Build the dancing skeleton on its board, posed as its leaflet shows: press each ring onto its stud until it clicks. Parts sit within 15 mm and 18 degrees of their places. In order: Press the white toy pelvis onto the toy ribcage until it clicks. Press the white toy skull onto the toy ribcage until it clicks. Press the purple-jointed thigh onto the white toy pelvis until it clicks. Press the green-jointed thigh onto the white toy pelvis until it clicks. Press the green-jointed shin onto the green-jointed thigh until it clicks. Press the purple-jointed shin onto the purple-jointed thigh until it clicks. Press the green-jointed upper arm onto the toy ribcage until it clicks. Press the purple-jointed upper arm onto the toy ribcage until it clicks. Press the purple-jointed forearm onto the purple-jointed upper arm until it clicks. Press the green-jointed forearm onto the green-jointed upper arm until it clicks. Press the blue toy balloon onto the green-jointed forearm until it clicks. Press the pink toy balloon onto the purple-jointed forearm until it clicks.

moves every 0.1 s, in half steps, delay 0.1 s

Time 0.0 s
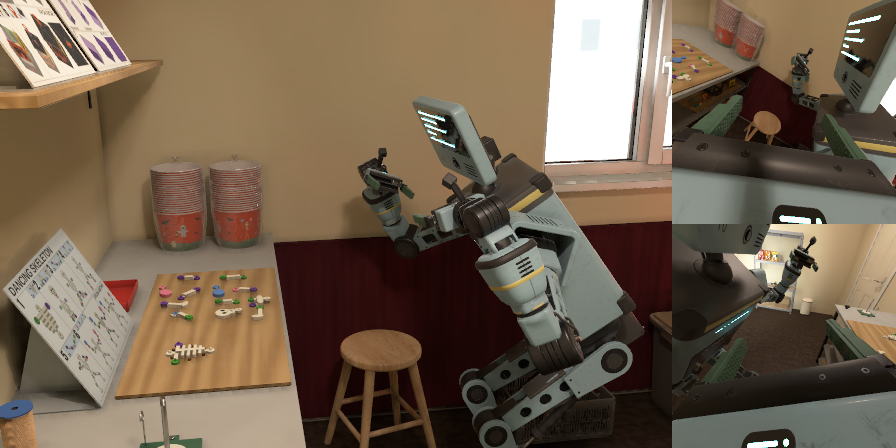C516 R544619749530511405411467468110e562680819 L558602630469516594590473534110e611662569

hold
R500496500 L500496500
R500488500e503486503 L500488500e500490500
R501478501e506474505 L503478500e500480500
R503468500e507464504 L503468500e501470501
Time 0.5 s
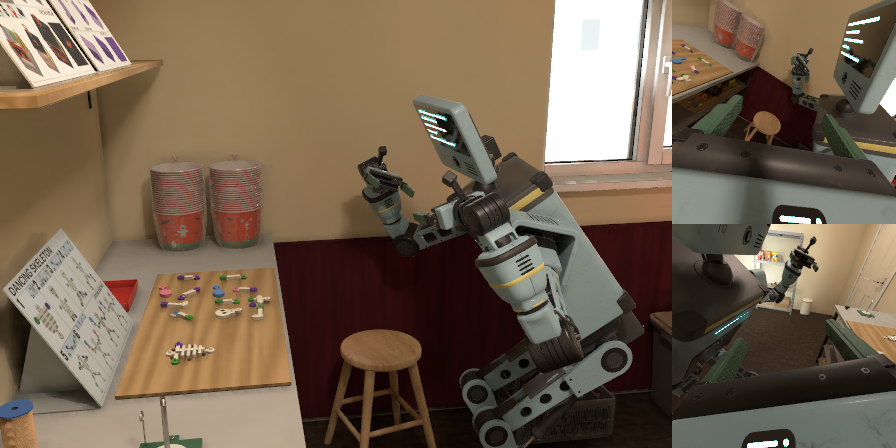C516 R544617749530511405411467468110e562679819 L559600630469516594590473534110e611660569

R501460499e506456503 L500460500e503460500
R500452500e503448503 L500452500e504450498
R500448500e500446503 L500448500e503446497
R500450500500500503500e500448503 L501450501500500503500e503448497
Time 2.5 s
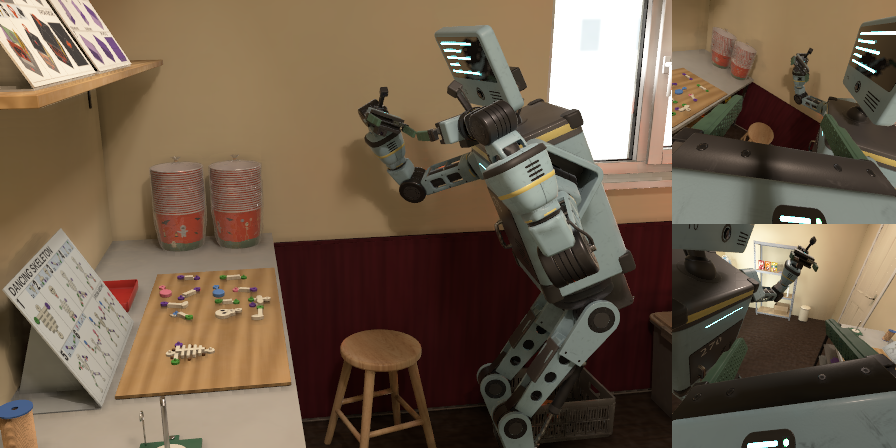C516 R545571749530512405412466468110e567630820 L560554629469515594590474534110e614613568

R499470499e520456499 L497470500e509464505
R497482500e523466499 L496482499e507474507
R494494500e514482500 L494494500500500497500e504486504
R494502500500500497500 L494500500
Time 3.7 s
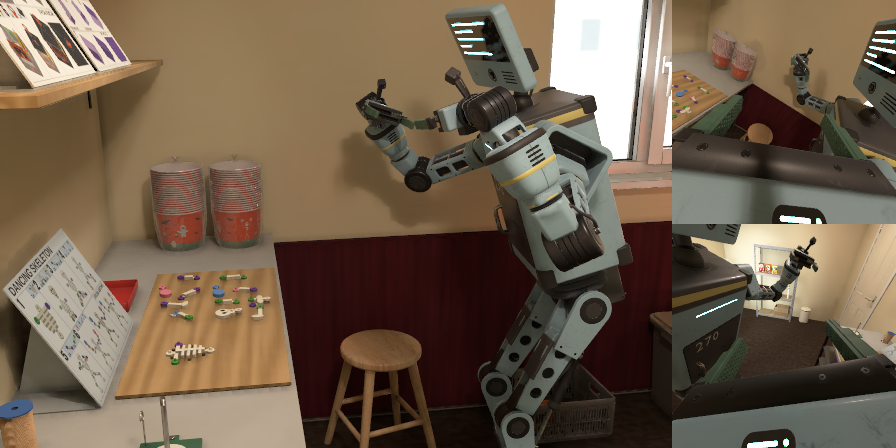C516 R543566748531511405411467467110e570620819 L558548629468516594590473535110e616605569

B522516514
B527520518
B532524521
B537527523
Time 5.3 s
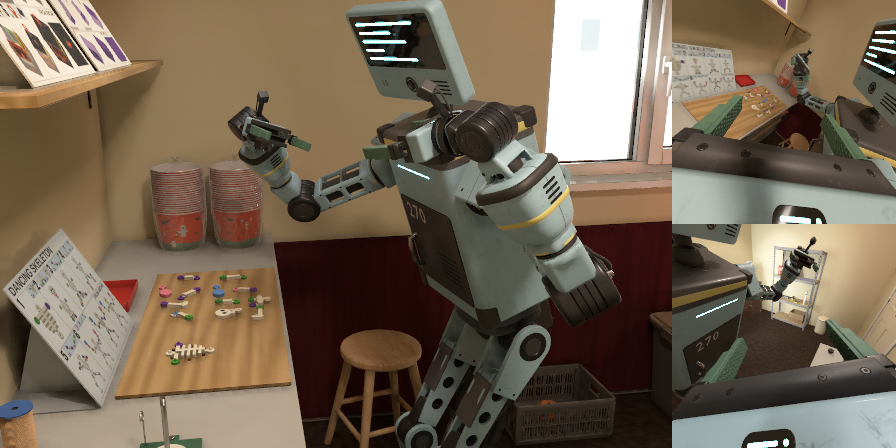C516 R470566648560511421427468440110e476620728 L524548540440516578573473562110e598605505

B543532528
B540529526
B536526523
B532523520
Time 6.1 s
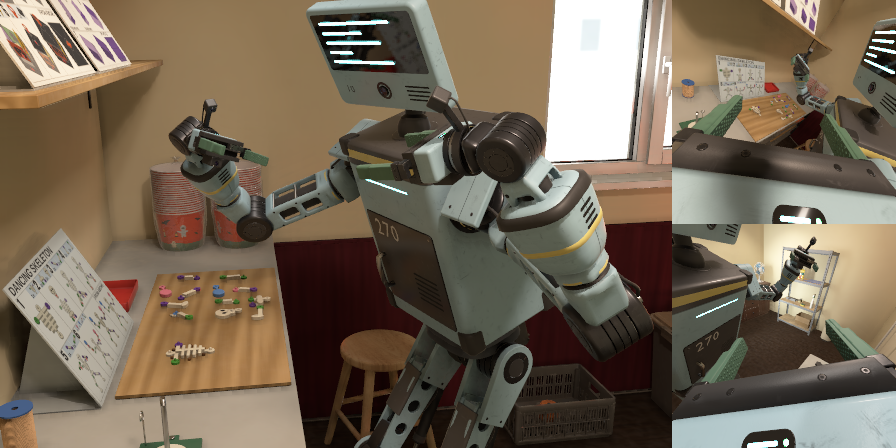C516 R452566602570511429435468431110e445620680 L519548502430516569565473571110e598605476

hold
hold
hold
hold
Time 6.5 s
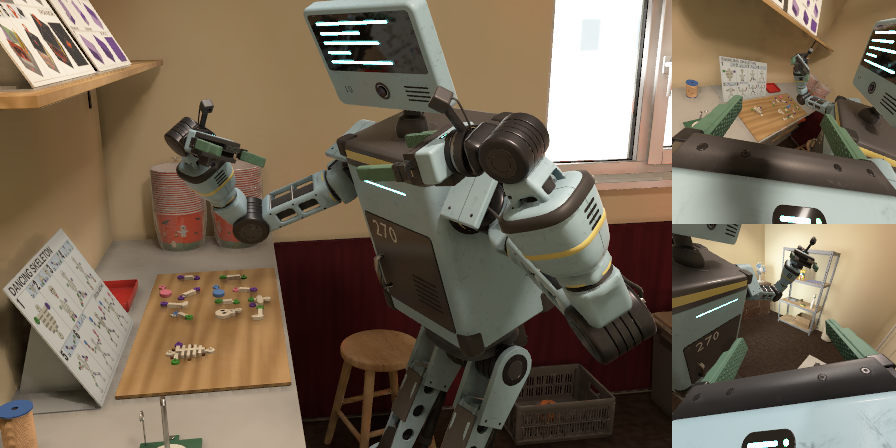C516 R452566600570511430436467431110e443620676 L519548501429516569564473572110e598605474

hold
hold
R499502501
R497510503500502503500
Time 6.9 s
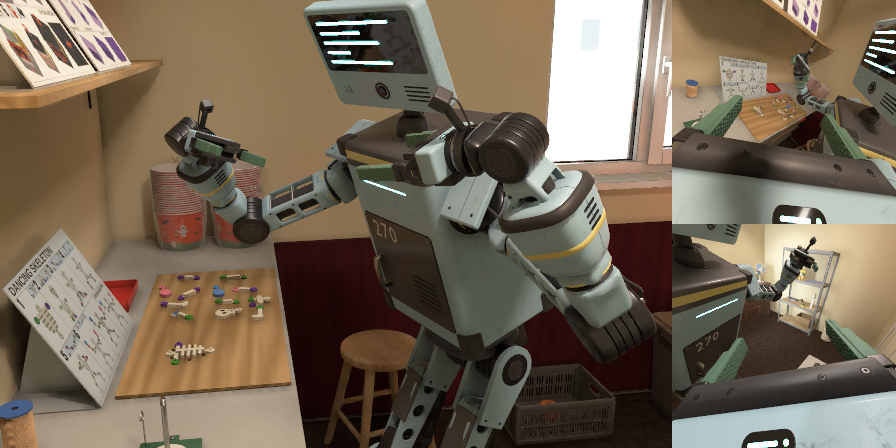C516 R451566600570511430436467431110e443620676 L519548501429516569564473572110e598605474

R492520503500506506500
R486532503499508507500
R480546506500508508500
R478558509502510513500
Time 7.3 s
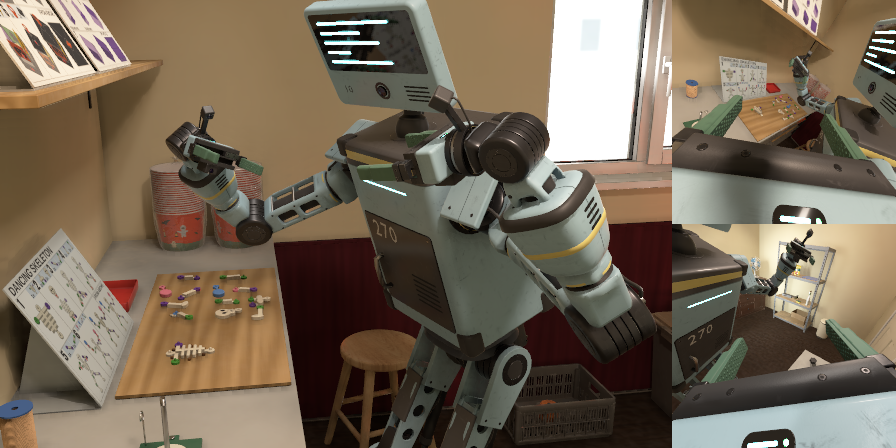C516 R449571601567513427434464434110e445622678 L519548501429516569564473572110e598605474

R476568513503514517500
R475578518505514518500
R472586523508514521500
R473596529511514524500
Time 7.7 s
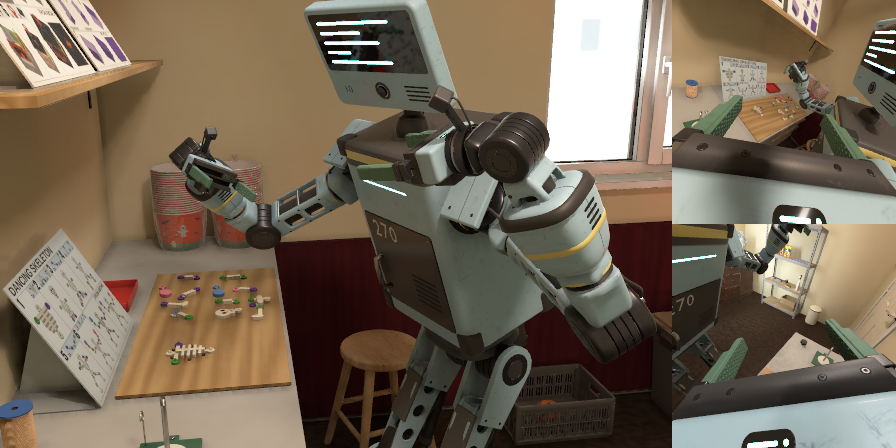C516 R444587604557523421433458439110e450628686 L519548501429516569564473572110e598605474

R476602535512512528500e540526548
R479608543516510529500e544524550
R482612551521508531500
R486612558522504532500
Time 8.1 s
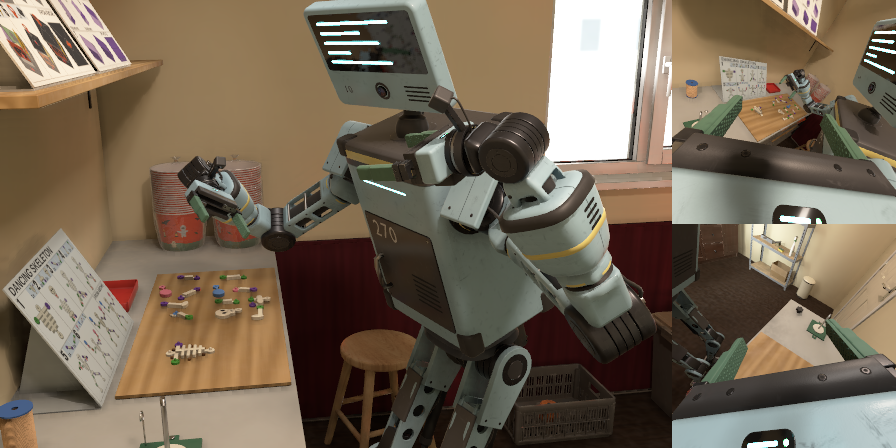C516 R438610613543542420437450440110e459633697 L519548501429516569564473572110e598605474

R492610567525500532500
R496608574529496533500
R502602579532490533500e547492555
R507596583533486532500
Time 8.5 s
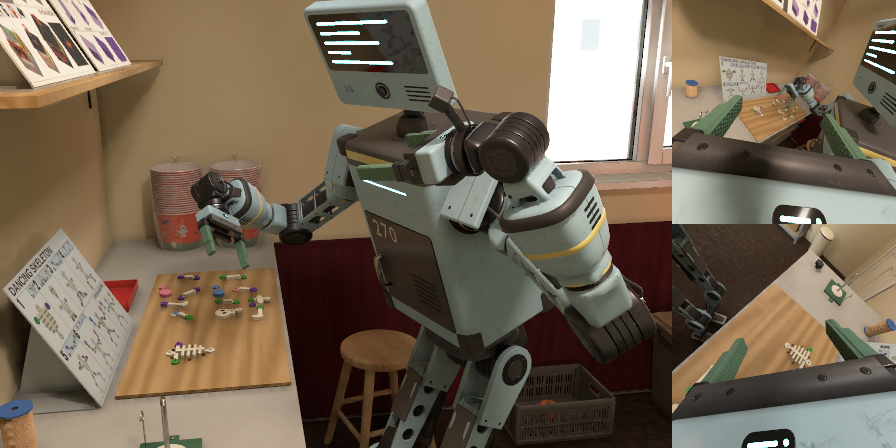C516 R437634628530565431451449430110e469633711 L519548501429516569564473572110e598605474

R509588586533482529500
R511578587533480526500
R514568587536476523500
R517558584536474520500
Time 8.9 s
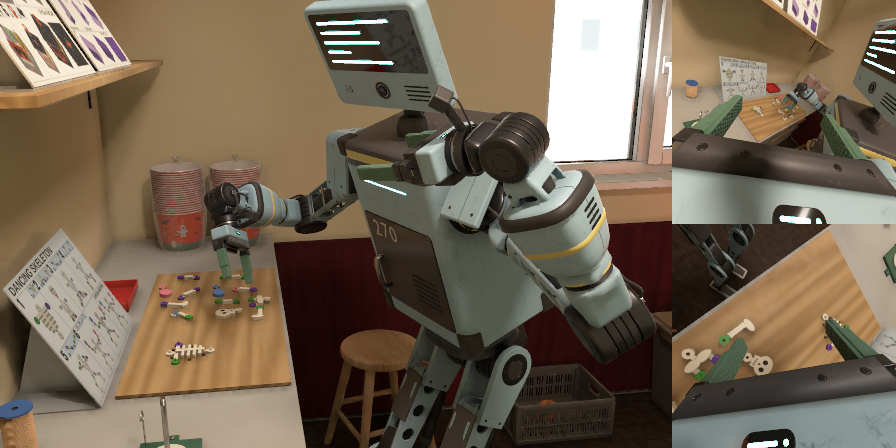C516 R439653647522585453472459413110e479629722 L519548501429516569564473572110e598605474

R516546579532474516500
R515538575529472513500e521474528
R513530568527472512500
R512524561526474511500
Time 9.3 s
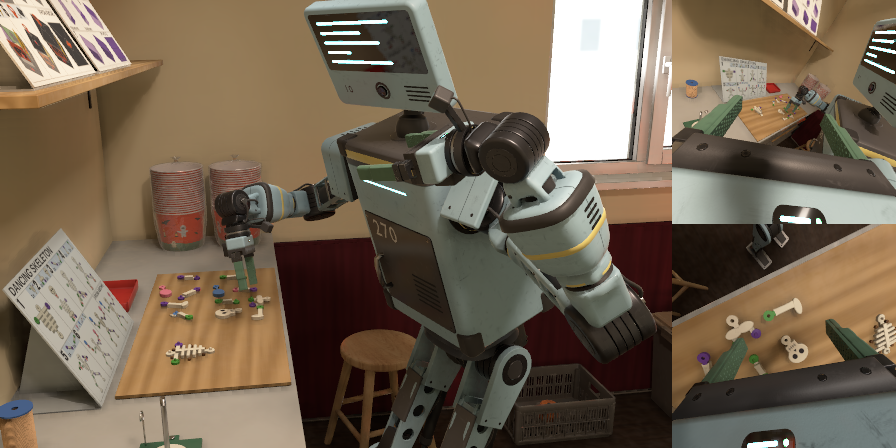C516 R442663664518596478495479402110e484622730 L519548501429516569564473572110e598605474

R510516551523476508500
R510514545520478505500
R508510535516482504500
R505506527511486503500
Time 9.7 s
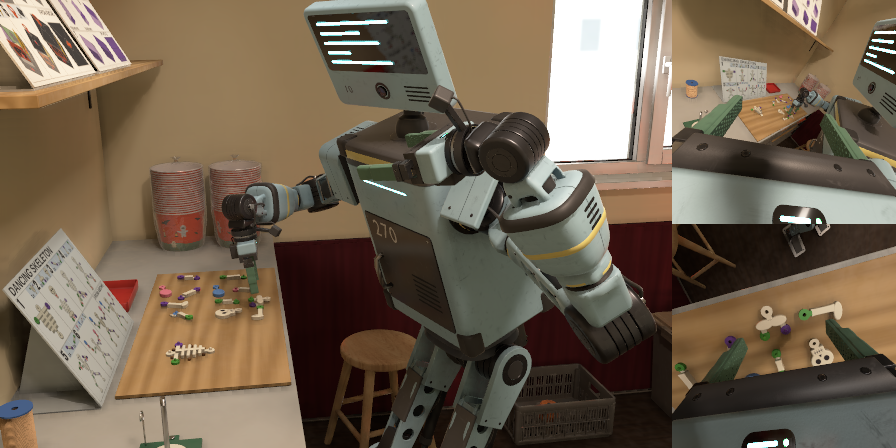C516 R445666675515599497513495401110e487617734 L519548501429516569564473572110e598605474

R505504518507492501500
R502502510504496501500
R500502503503498500500
R500500500
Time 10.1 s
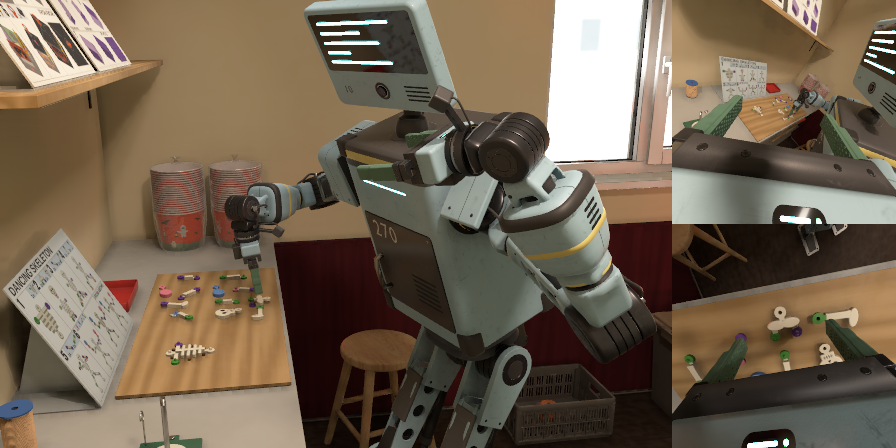C516 R445667678513599503519500402110e488615735 L519548501429516569564473572110e598605474

hold
hold
R501508501500500500462
R503516500
R503518500
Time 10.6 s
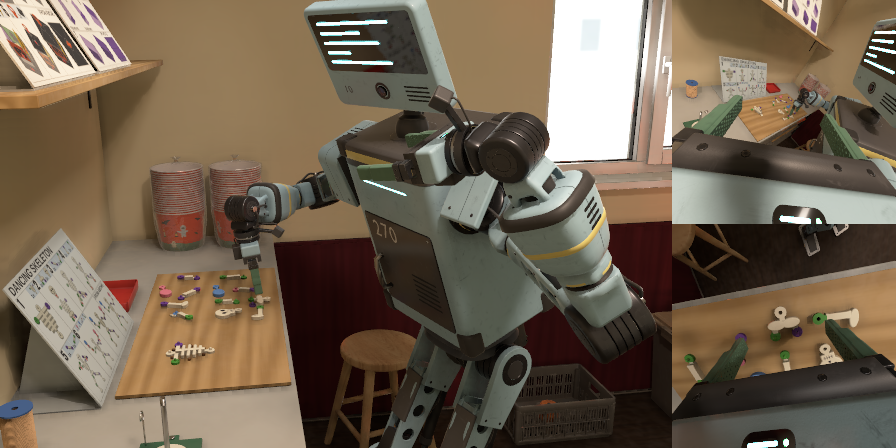C516 R445667678514599503519500402102e488615735 L519548501429516569564473572110e598605474

R503518503
R503518503
R504518501
R503518500
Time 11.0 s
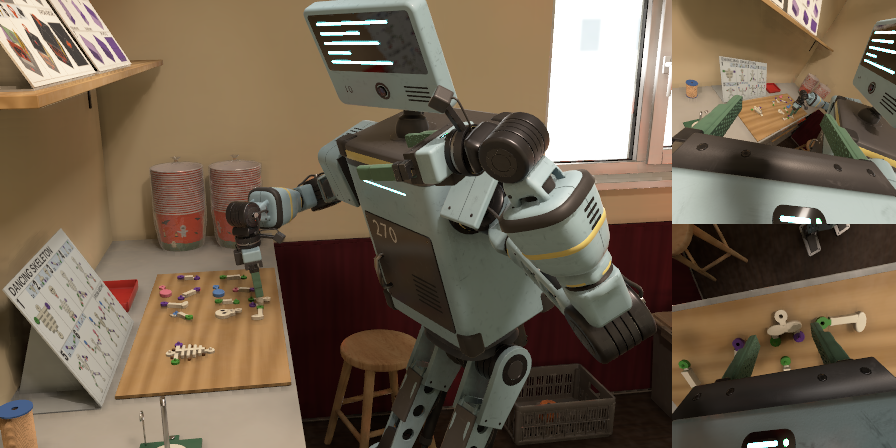C516 R446671678514599503519500402072e489616735 L519548501429516569564473572110e598605474

R501518501
R501520501
R503524500
R501520501
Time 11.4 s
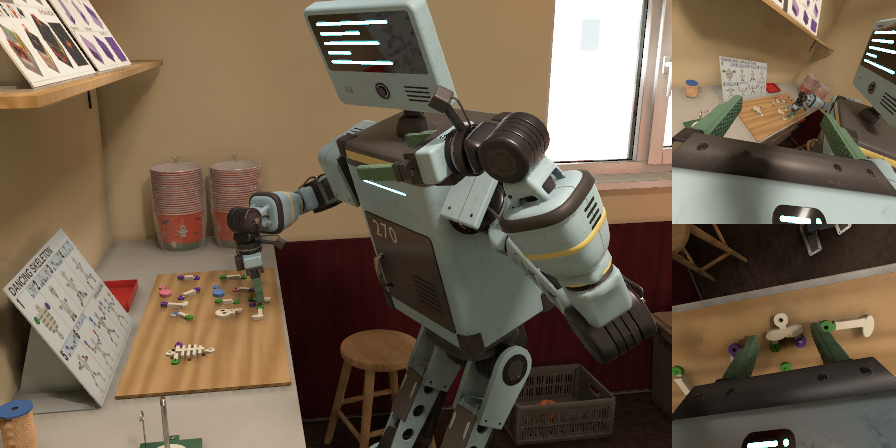C516 R447676678514599503519500402072e489617735 L519548501429516569564473572110e598605474

R499512501
hold
hold
R501500499499500501460
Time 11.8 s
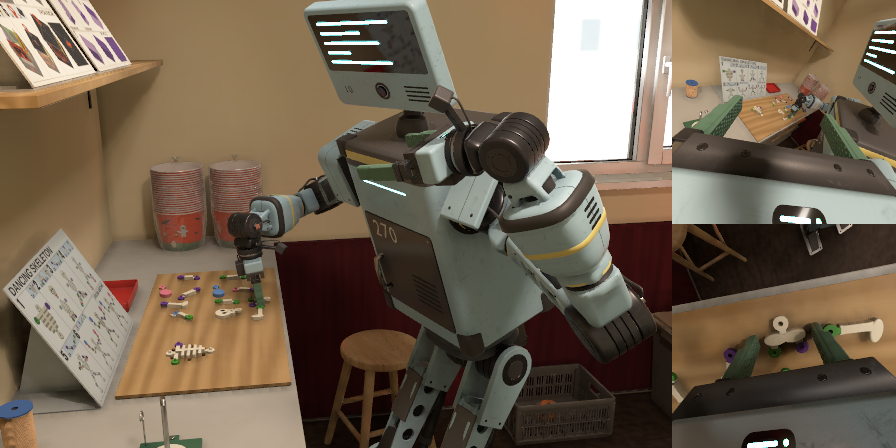C516 R447679679514599503519500402072e490618735 L519548501429516569564473572110e598605474

R501500499500500500460
R500500500500500500460
R499500501500500500460
R500500500500500500490
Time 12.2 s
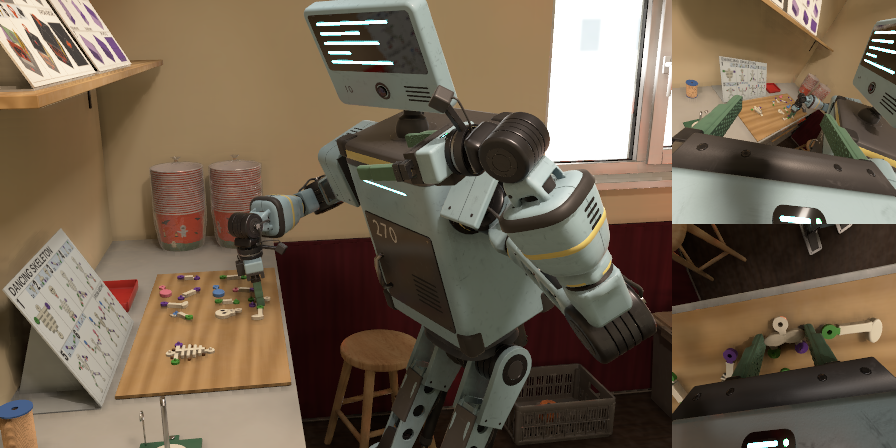C516 R447679678513599503519500402055e490618735 L519548501429516569564473572110e598605474

R500500500500500500490
R500500500500500500490
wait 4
R500480500
R501462499500502500500
R500468492500512500500
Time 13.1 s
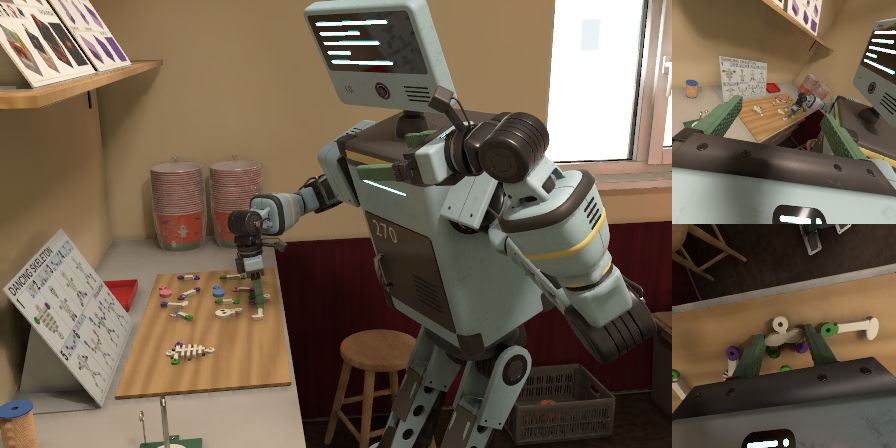C516 R447676679513599502519500402054e490617735 L519548501429516569564473572110e598605474

R498482484500524500500
R497490477500532500500
R498494473499538499500
R496494469500538500500e483502492
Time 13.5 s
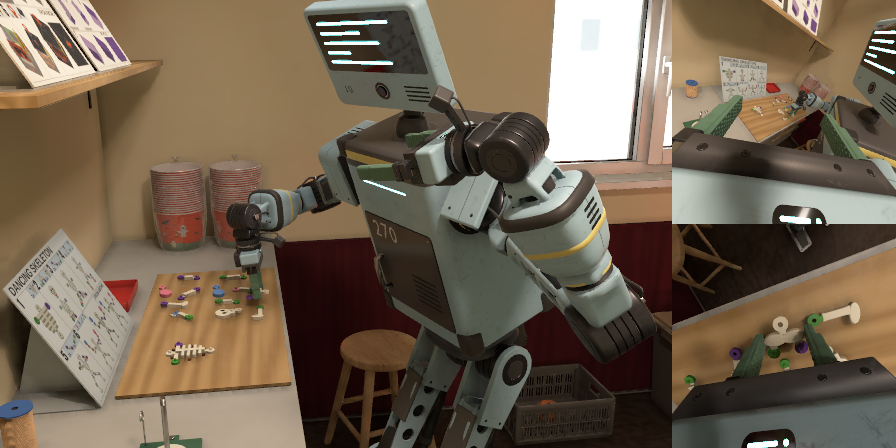C516 R446672675514599500500500400054e488617735 L519548501429516569564473572110e598605474

R496494466500538500500e479494494
R496494466499538501500
R496496466499538501500
R496496466500540500500
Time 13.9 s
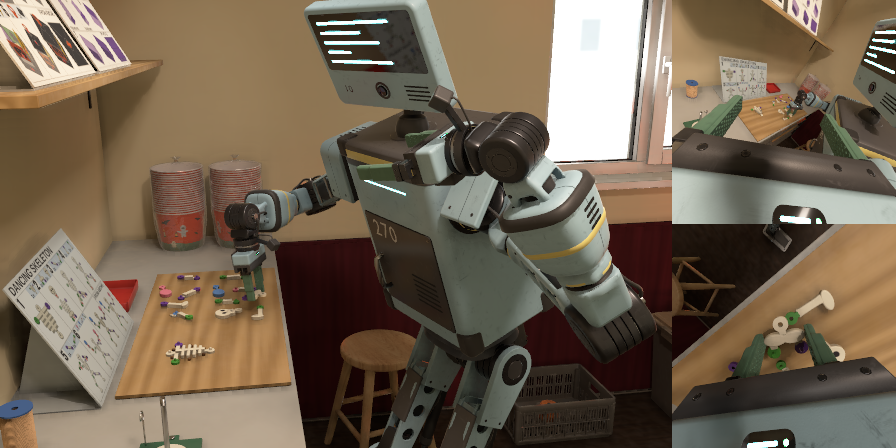C516 R446671668513599496471500404054e484618732 L519548501429516569564473572110e598605474

R495496468500540500500
R495498468499538501500e484508488
R496498466499538501500e481504488
R495496468499538499500e487516482
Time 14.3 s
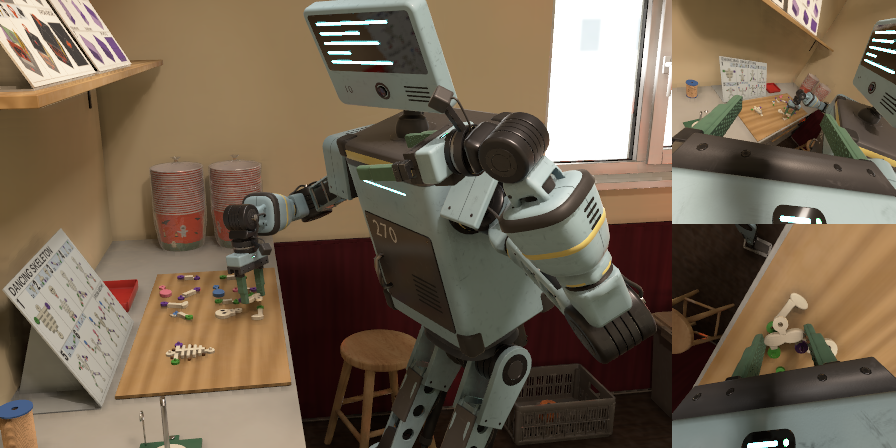C516 R445670660510599493444500417054e481622729 L519548501429516569564473572110e598605474

R493496466499538499500
R493498466500540500500
R493498469501540501500e483508484
R493498469500538500500e481504485
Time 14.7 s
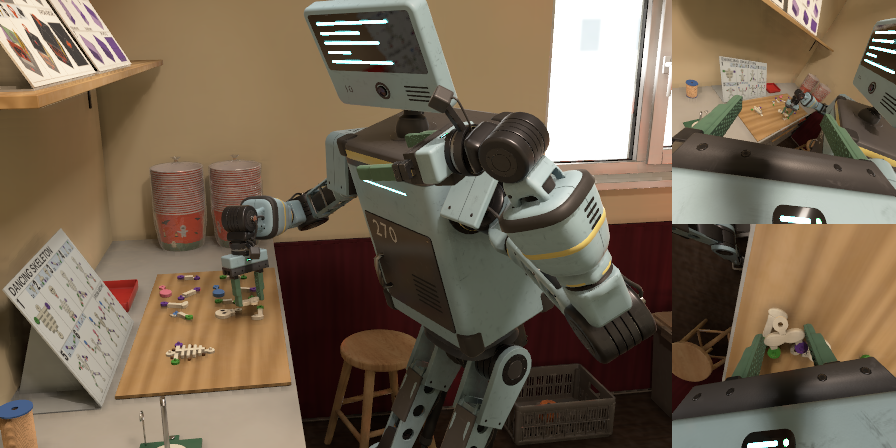C516 R443669653508599490422500438054e479627724 L519548501429516569564473572110e598605474

R493498469499538501500
R495500468500538500500e489522476
R495500468500538500500e481508479
R492500468500540500500e484510479
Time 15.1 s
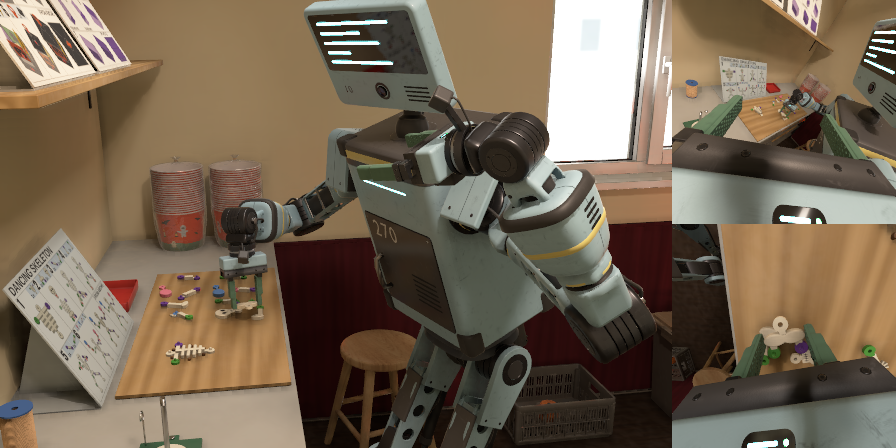C516 R442669646505599488407500463054e475630720 L519548501429516569564473572110e598605474

R493500469500540500500e489518473
R493500469500538500500e485510478
R493500469500538500500e482508478
R492500471499538501500e485510475
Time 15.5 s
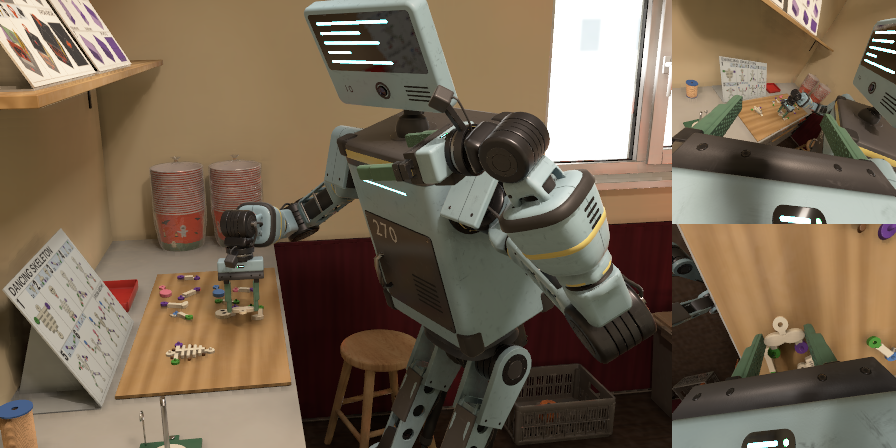C516 R440669639501599488400500492054e472632715 L519548501429516569564473572110e598605474

R493502469500538500500e482504478
R493502469500540500500e482506475
R493502469500540500500e484508474
R495502470500538500500e484506476
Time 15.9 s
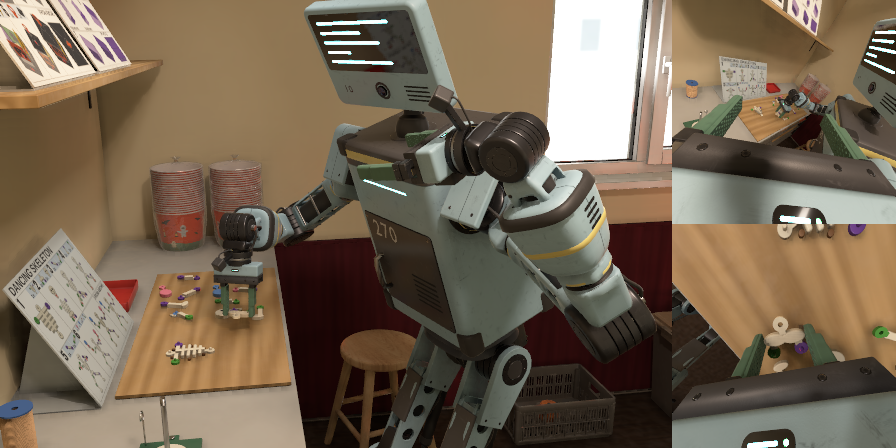C516 R439669632498599488402500522054e468634709 L519548501429516569564473572110e598605474

R494500472500538500500e487508473
R494504472500538500500e485504475
R494504472500538500500e484504474
R494504472500540500500e485506472
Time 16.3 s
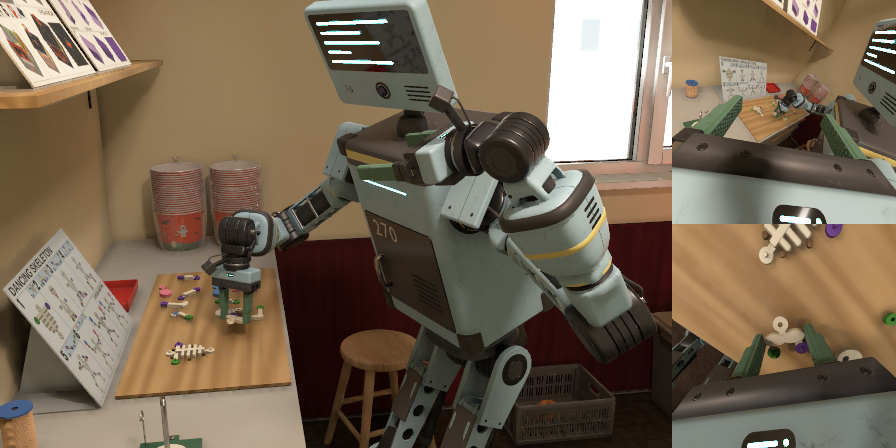C516 R437670626494599490413500549054e465635703 L519548501429516569564473572110e598605474

R495504470500538500500e484502474
R494502472499538501500e484498474
R494504472499540499500e481496474
R494506472499540499500e481498474
